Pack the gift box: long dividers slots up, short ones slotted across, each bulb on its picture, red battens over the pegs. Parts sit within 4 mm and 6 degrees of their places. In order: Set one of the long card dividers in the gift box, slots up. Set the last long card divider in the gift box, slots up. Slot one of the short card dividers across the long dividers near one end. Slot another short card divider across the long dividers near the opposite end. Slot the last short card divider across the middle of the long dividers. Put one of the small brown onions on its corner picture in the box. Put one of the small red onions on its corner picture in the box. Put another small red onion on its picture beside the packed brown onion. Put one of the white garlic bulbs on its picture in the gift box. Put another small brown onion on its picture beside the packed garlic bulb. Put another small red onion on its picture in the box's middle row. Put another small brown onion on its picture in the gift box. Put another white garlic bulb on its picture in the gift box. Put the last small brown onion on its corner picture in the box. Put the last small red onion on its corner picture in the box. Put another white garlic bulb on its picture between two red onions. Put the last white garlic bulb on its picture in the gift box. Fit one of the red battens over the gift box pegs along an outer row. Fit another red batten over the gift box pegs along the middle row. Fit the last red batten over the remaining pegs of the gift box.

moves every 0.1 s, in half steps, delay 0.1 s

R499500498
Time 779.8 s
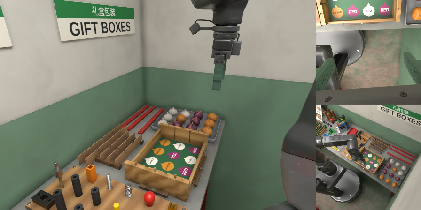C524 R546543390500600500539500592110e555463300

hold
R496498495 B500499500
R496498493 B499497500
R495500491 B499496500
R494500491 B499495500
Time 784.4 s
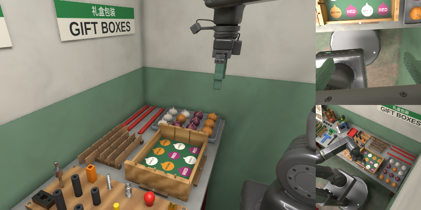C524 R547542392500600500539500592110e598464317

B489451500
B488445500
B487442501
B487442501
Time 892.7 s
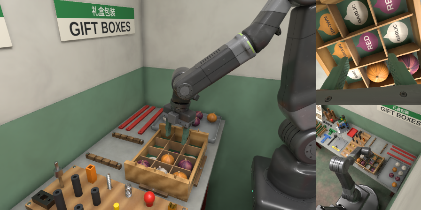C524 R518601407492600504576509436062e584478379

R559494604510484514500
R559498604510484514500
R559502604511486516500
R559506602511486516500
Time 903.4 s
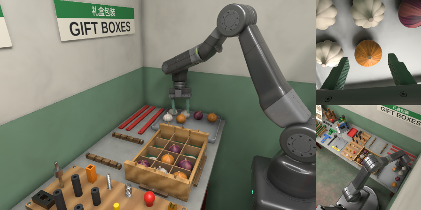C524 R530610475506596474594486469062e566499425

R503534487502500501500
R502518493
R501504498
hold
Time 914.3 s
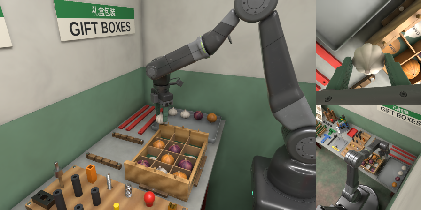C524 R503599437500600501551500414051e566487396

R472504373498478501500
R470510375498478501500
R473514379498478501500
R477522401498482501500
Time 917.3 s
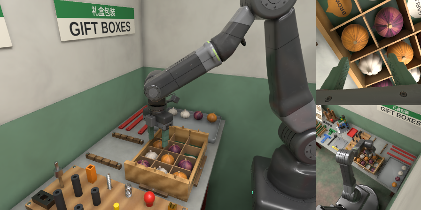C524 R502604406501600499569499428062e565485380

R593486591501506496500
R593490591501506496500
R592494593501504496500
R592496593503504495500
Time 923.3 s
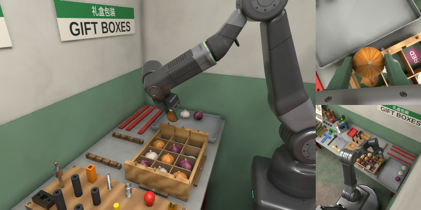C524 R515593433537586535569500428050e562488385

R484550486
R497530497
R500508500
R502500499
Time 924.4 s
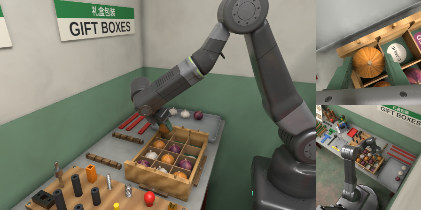C524 R509603428538584538571500429050e552493383

hold
R500512500
R500524500
R502528499
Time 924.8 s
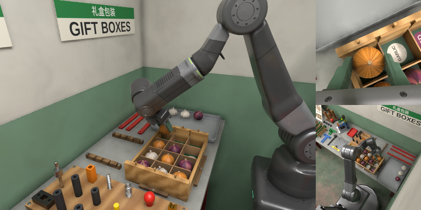C524 R509605429538584538570500429050e551494383

R502526499500498500510
R502516499500498500506
R502504499500500500500
hold
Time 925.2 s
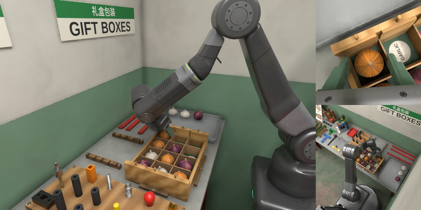C524 R509609429538584539571500430058e548496383

hold
hold
hold
hold
R502474501500500500506
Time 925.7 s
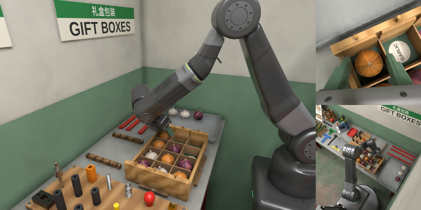C524 R509609429538584539571500429056e548496383

R508452506499500502500
R525450522497502511500
R545458544496504522500
R563470564492504531500
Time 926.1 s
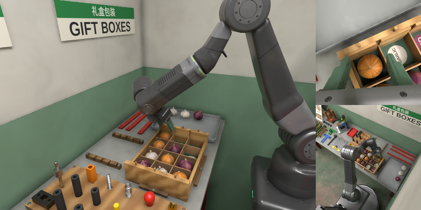C524 R511602431536586538570502429062e555491384

R572482574492504538500
R575494579492506539500
R577500578490506540500
R577504578490506538500
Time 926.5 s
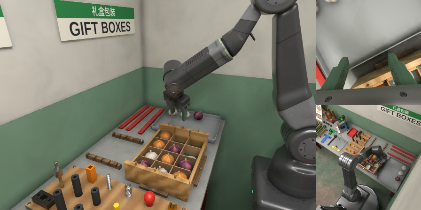C524 R526597446512594531565516426062e576482390

R577506577490506538500
R575510577492506539500
R575514577492506539500
R574522575492506538500
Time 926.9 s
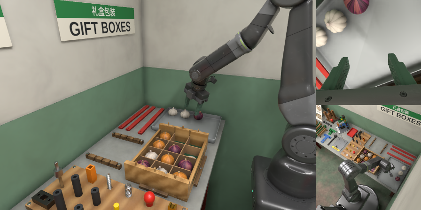C524 R542599464484596523555528421062e590478396

R569528572491504536500
R553532556493502527500
R535532536496502518500
R517522516498502509500
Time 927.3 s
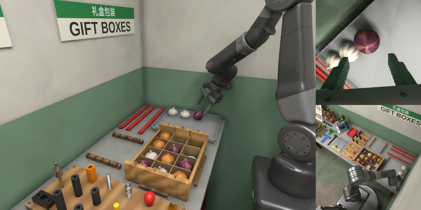C524 R557605479460590518543536417062e596481410

hold
hold
hold
hold
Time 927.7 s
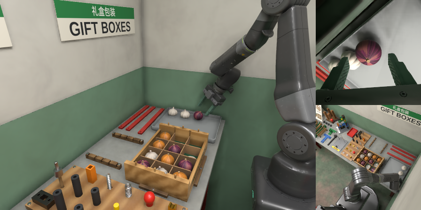C524 R559608481457588518541537417062e596482414

hold
R499498496
R498500494
hold
hold
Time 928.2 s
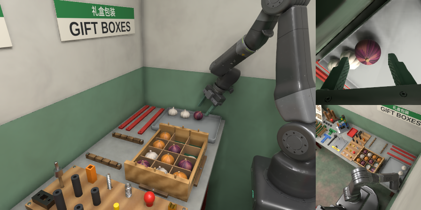C524 R559608481457588518541537417062e596482414

hold
R490514501
R481530505
R479536506
R483532505
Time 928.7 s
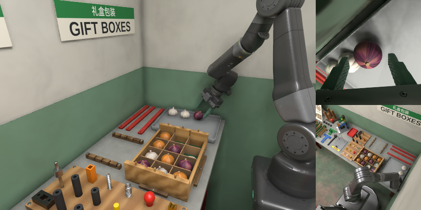C524 R556613482457589518541537417062e594484417

R490518503
hold
hold
R501498498502498499495
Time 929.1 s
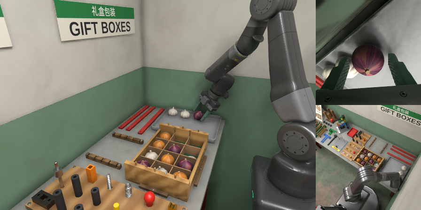C524 R555616483457589518541537417062e591486421

hold
hold
R499498498500500500495
hold
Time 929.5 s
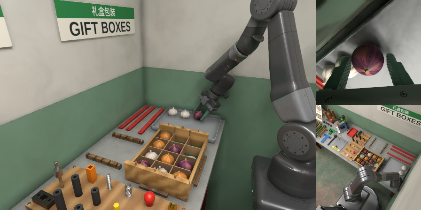C524 R555616483457589518542537417052e591486421

R499498498500500500495
hold
R501500498500500500495
hold
hold
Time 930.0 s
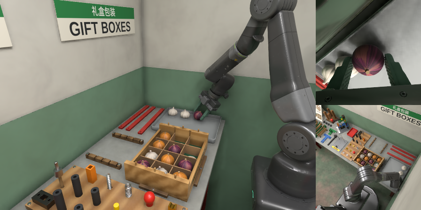C524 R555616483457589518542537417051e591486421

R501472498
R500444494
R495434472499498496500
R487438445497494490500
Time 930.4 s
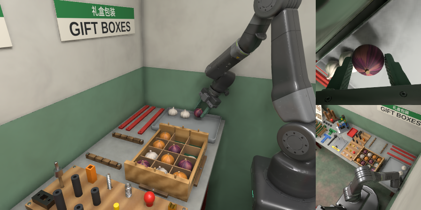C524 R555610482457589518542537417051e593484416

R479442416496492485500
R476450397495490481500
R473460387494488479500
R472468383494488477500
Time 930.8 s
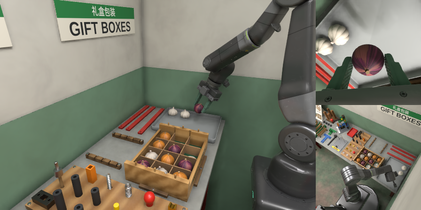C524 R551598466466593513550530419051e597477398

R474474381494488477500
R474480381492488479500
R472490381492488479500
R472502383492488477500
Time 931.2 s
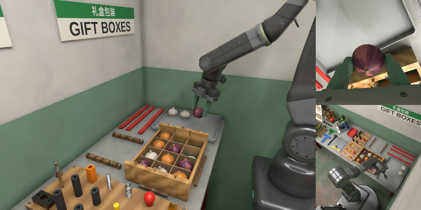C524 R545592440482598507562516423051e602474383

R475520393492488479500
R480538410493490483500
R486550442493494489500
R492552471495498495500
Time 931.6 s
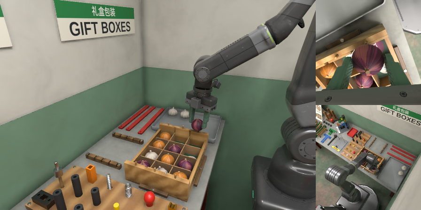C524 R539596417498600502570503428051e599475380

R497534488
hold
R502500499500500500500
hold
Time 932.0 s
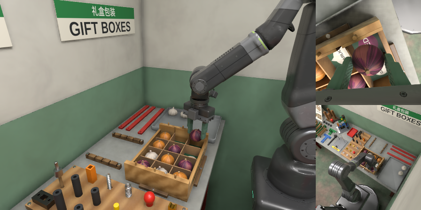C524 R538603413500600500570500429051e592476381

R500502500
R500514500
R502526501
R502530501
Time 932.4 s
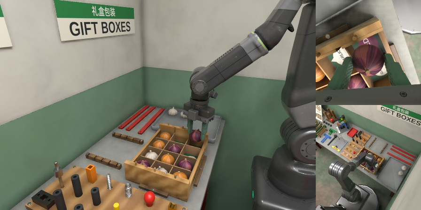C524 R538605413500600500570500429051e590476382

R500530500500498500510
R499518498500498500506
R502504499500500500500
R502498499
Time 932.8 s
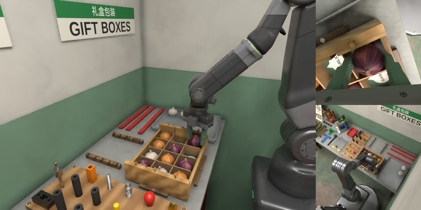C524 R538611413501600500571500430051e585478383

hold
hold
hold
hold
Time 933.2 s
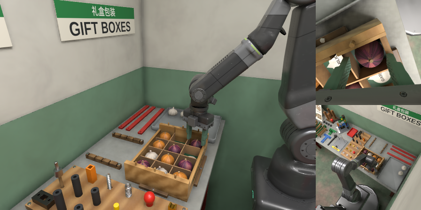C524 R538610413500600500571500429057e585478383

hold
hold
R501500502
hold
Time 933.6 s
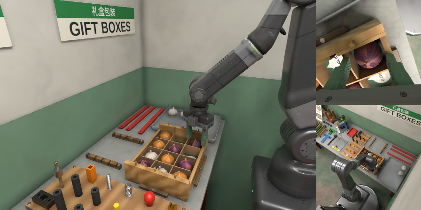C524 R538610413500600500571500429057e585478383

hold
R502498499
hold
R502496499500500500505
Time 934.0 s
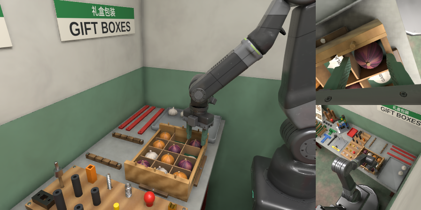C524 R538610413500600500571500429057e585478383

R500476500
R501454504
R503450526500496500500
R502460553500492500500
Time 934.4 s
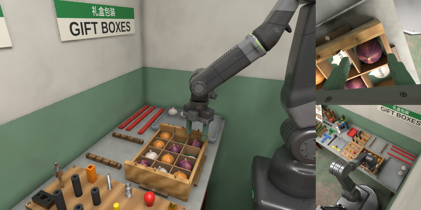C524 R538604414500600500571500430062e590476382

R498474583500490500500
R498486606500488500500
R500496616500486500500
R501502618502484499500
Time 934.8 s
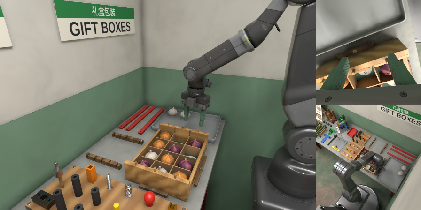C524 R538599434500600499577499436062e590477387

R501506618502484499500
R500510616502484499500
R500514616502484499500
R500516614502486499500
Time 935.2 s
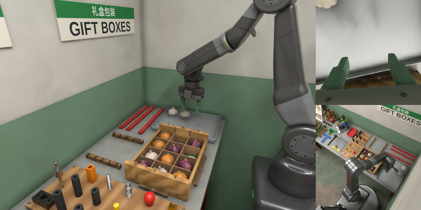C524 R538600460500600499584500446062e582482401

R500520614502486499500
R500526608502486499500
R502530584501488502500
R501528558501492502500
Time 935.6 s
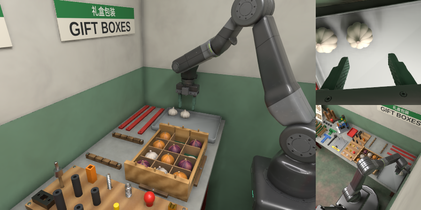C524 R538606485500600499589499455062e575490418

R501516527
R502504506
hold
hold
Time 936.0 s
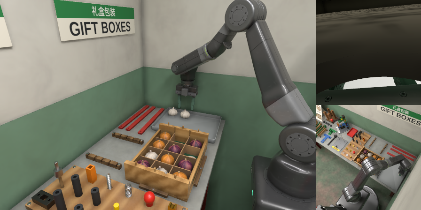C524 R539609490500600499590500457062e573495424

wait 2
R499498496
hold
R499498496
hold
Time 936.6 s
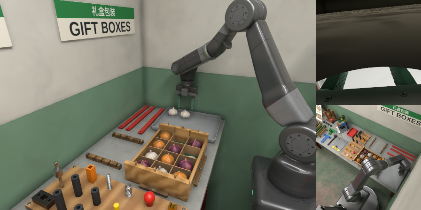C524 R538609490500600500590500457062e573495424

hold
hold
R501516496
R499534496502498499500
R499542498
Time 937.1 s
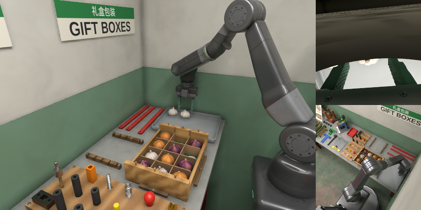C524 R538612490500600500590500457062e572495425

R501536498500500500500
R503520497
hold
hold
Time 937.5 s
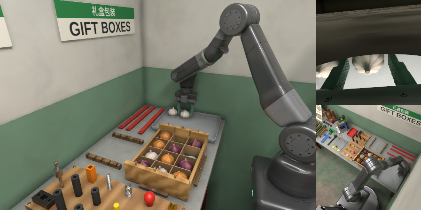C524 R538618490500600500591500458062e570498427

R499498498500500500495
hold
hold
R501498498500500500495
hold
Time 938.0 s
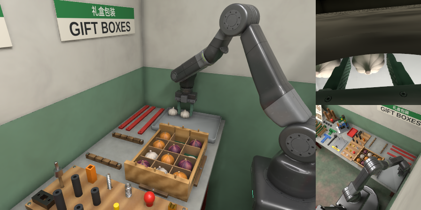C524 R538618490500600500591500458057e569498428

R501498498500500500495
hold
R501498498502500499495
hold
hold
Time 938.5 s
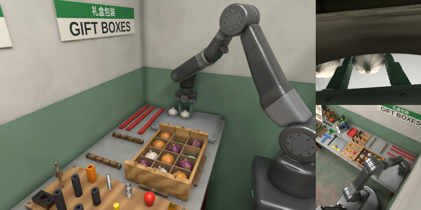C524 R538618490500600500591500458051e569498427

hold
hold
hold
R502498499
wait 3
